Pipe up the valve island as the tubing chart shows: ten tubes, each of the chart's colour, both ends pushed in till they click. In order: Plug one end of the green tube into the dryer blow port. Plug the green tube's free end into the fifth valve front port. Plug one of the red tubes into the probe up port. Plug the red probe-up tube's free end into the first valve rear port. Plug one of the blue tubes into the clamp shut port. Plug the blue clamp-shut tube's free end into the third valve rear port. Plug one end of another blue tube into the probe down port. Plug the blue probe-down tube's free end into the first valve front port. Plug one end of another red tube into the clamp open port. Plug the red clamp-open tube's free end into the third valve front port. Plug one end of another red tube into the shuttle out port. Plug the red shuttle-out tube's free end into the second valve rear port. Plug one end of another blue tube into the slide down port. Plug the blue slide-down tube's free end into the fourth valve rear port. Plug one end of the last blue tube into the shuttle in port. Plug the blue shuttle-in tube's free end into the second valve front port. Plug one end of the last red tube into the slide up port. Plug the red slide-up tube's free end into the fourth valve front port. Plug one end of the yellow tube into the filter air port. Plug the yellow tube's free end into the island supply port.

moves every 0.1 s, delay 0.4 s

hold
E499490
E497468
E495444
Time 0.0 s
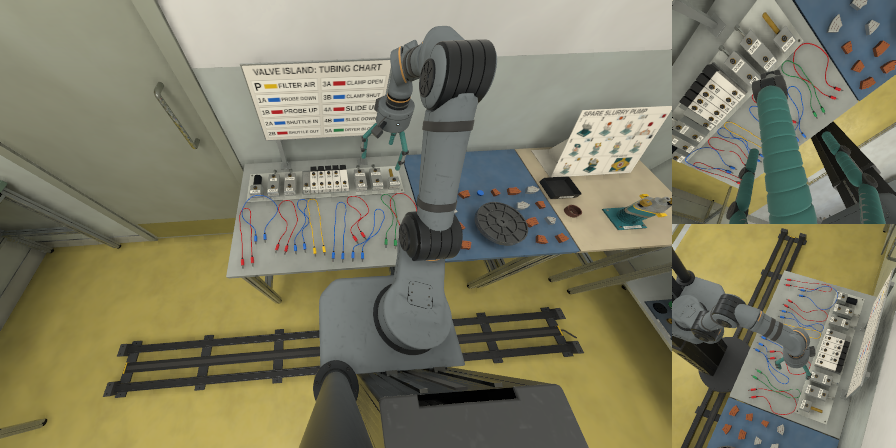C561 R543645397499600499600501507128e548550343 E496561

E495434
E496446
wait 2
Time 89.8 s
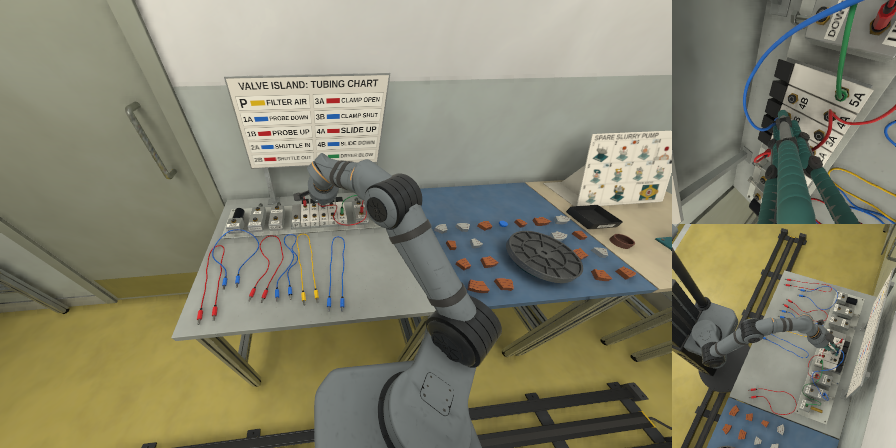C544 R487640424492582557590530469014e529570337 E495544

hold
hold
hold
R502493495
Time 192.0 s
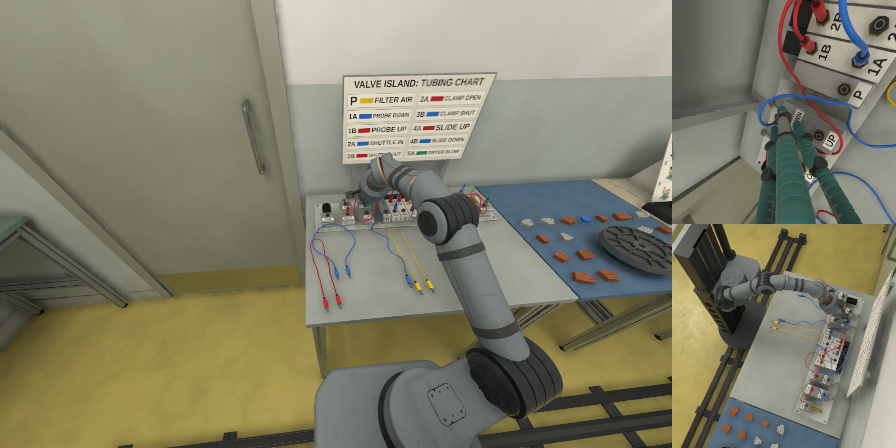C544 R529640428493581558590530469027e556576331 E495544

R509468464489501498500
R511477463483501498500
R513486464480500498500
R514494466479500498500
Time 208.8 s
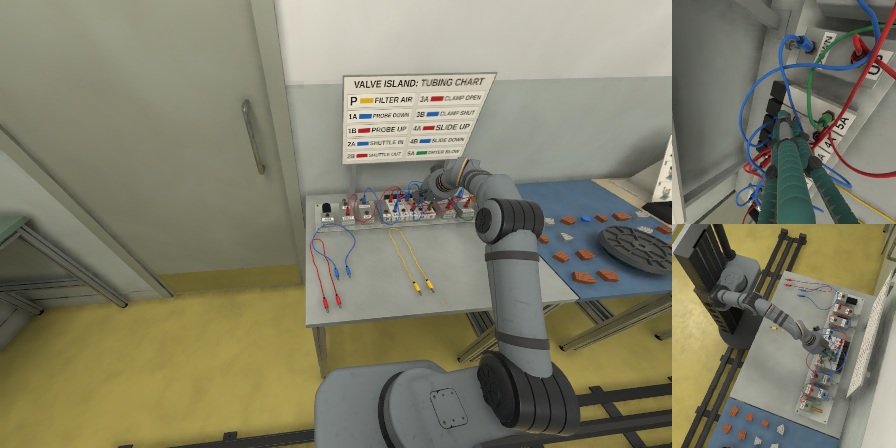C544 R584641434492577563589534471021e586577329 E495544

R500495496501500500500
R501483487
R502470476
R502464469499500500500
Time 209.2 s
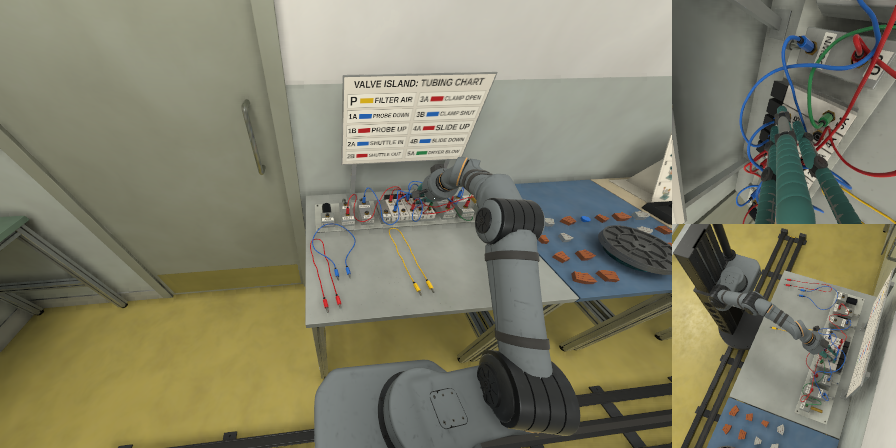C544 R584641434492577563589534471027e586577329 E495544

R497464466496499500500
R488468464491499500500
R477475464486499499500
R466486466484499498500
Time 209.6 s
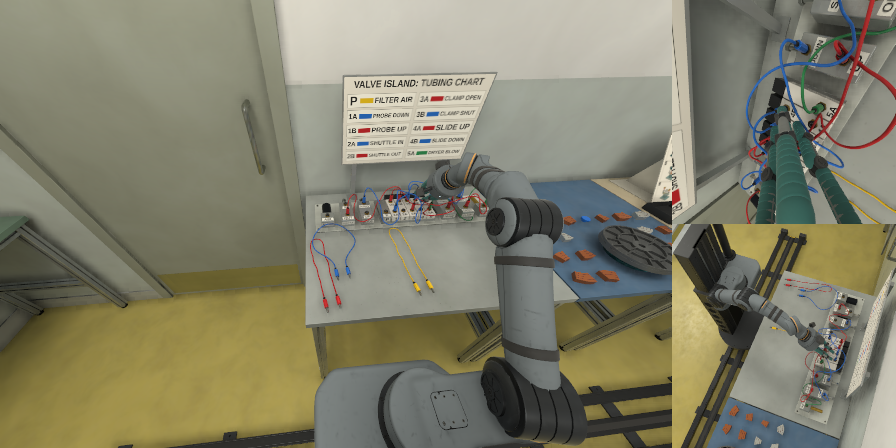C544 R585628423492577564590534471027e586569320 E495544

R459495470482499498500
R456501474481499498500
R455504477481499498500
R456505479481499497500e472505530
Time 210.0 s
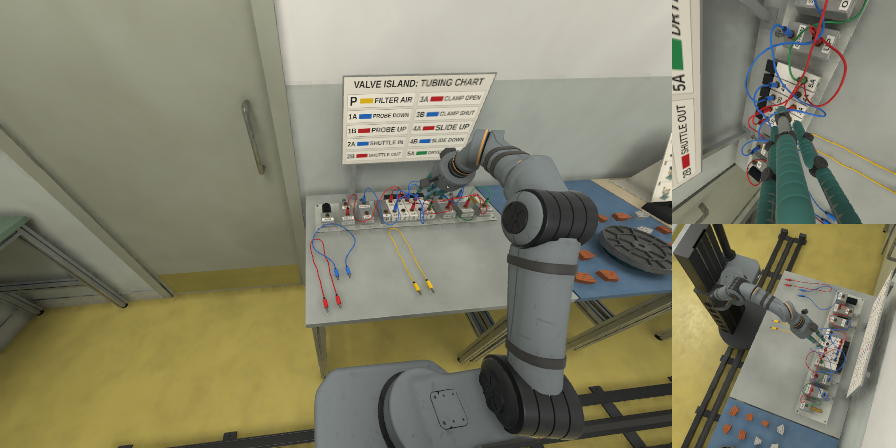C544 R576619410492586551591528468027e581559314 E495544

R458504479481499497500
R458505479481499497500
R458505479481498497500
R458506480481498497500
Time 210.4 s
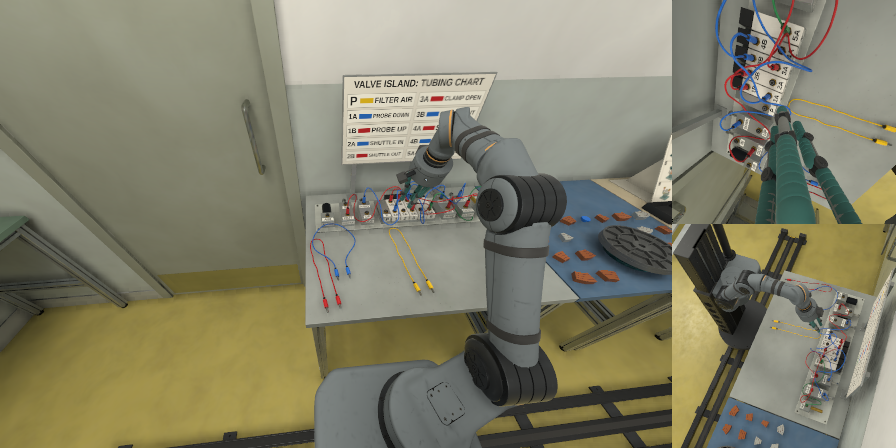C544 R558619399494596526592515464027e570558322 E495544

R459508480481499497500
R459510480481499496500
R458512479481498496500
R457515479481498496500
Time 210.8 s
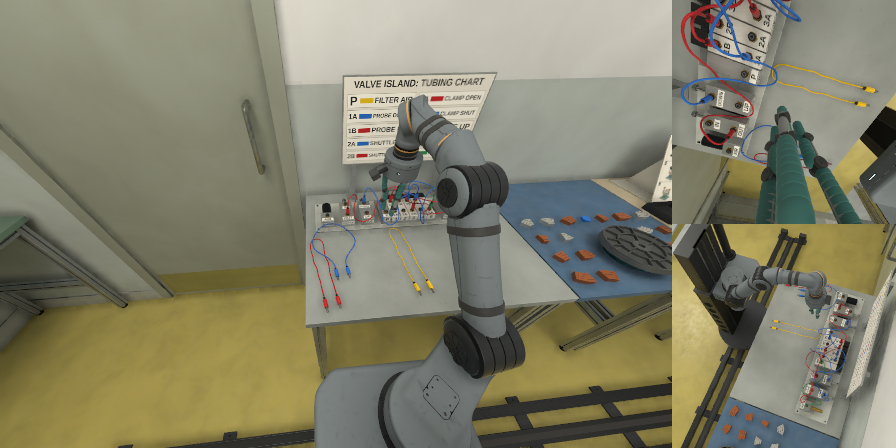C544 R541621390498600500593502464027e557560335 E495544

R458518479482498496500
R458521479482498496500
R459522479484499497500
R460522480486499497500
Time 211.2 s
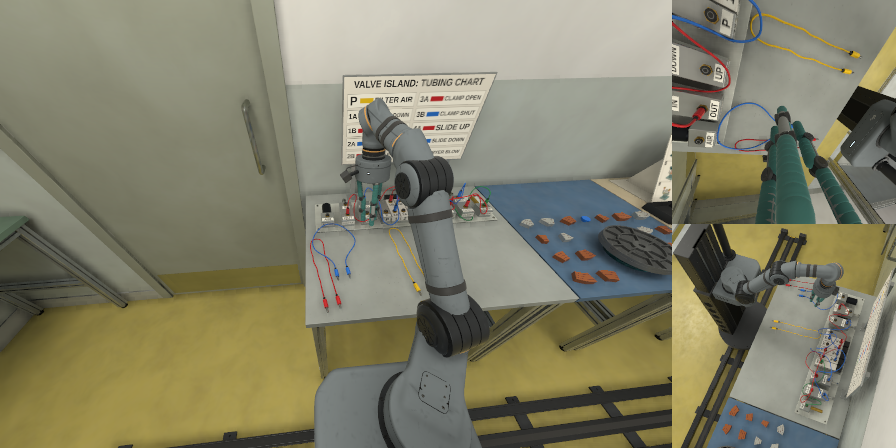C544 R521627380505595469594485469027e540565347 E495544

R467519483489499498500
R474514487492499499500e474511506
R484509491495499499500e482505502
R492504496e492502500
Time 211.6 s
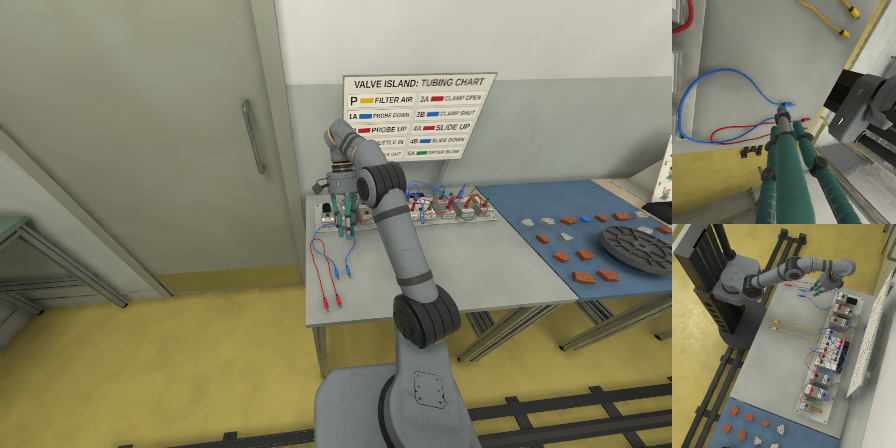C544 R504636371510585448593474475027e522574355 E495544

hold
hold
hold
hold
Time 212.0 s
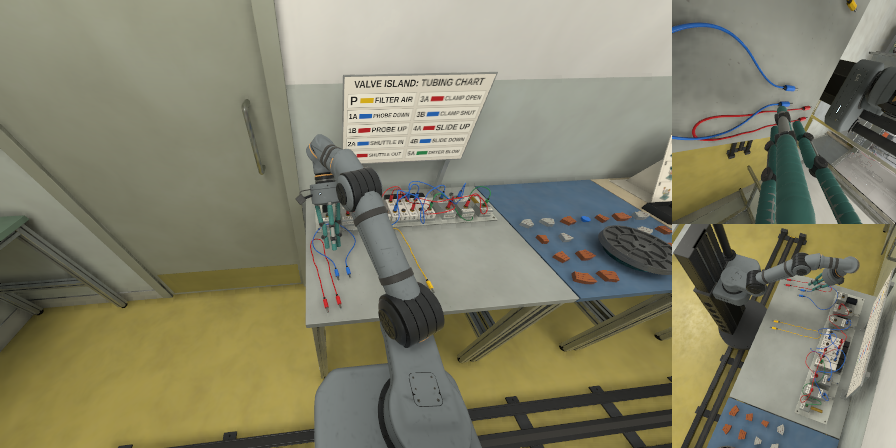C544 R498639368512581443593471478027e514577357 E495544

R502506491494500499500
R505512483488501498500
R506516480485501497500
R506517481484500496500
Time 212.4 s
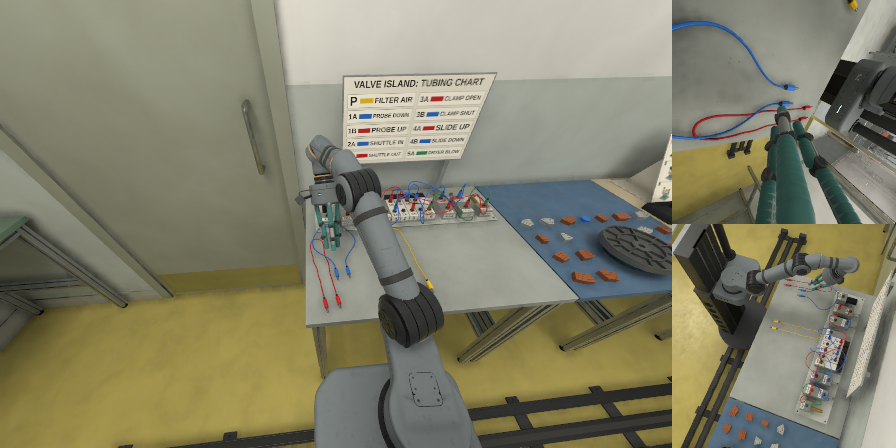C544 R498639367512581443593471478027e514577357 E495544

R504519482484500496500
R503521484486500497500
R503518489492500499500e495514506
R502514495
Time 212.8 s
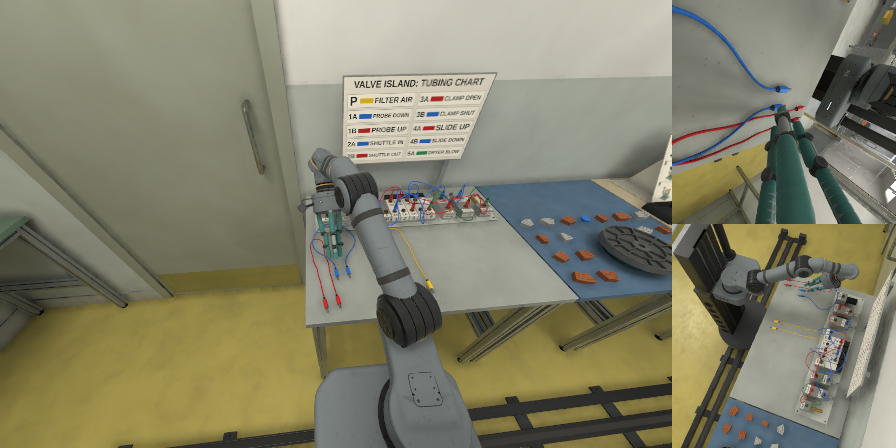C544 R500645360515568428592463484027e512584361 E495544

R500508499
hold
hold
hold
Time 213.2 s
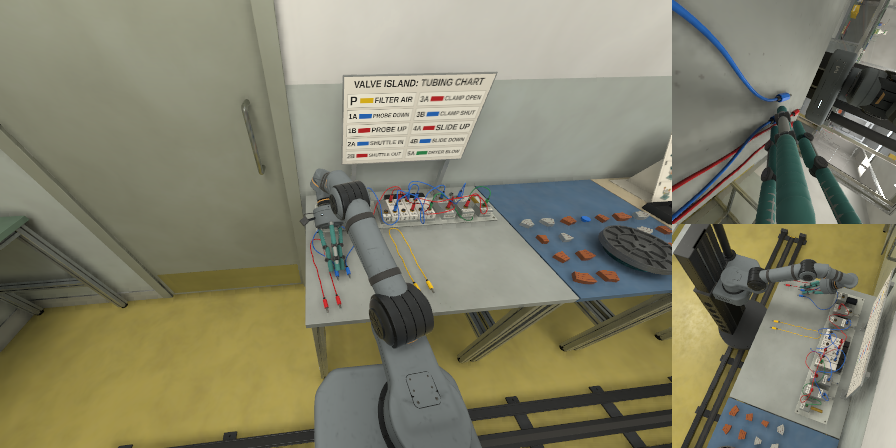C544 R501653355515557419591460489027e510591364 E495544

hold
R503502501501499499472
R503503501
hold
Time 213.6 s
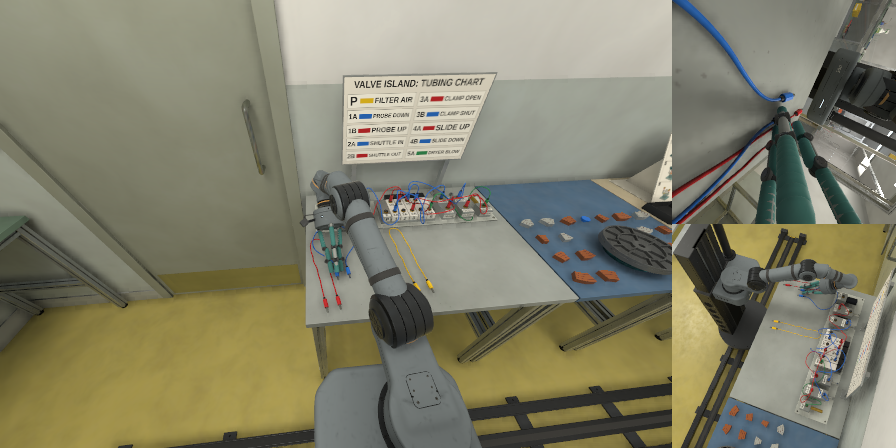C544 R501653355515557419591460489027e510591364 E495544

hold
hold
hold
hold
